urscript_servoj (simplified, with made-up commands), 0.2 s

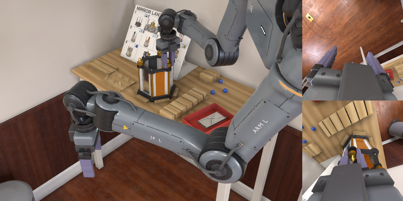R joints 10 5 68 86 -56 -98 -136, 290 -586 185, 0 0 -100, 83 55 0, 26. L joints 16 -6 -21 85 1 -103 21, 496 63 246, 0 0 -100, 0 -100 0, 94. Torso joints 656. Base. Camera 282 712 917, 6 -81 -58, -100 -5 -3
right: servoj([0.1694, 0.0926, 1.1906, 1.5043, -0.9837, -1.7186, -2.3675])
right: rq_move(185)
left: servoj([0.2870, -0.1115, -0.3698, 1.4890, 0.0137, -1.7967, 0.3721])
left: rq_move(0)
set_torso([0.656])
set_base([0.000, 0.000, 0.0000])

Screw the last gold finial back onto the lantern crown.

right: servoj([0.1591, 0.0985, 1.1808, 1.4921, -0.9808, -1.7012, -2.3590])
right: rq_move(255)
set_base([0.000, 0.000, 0.0001])
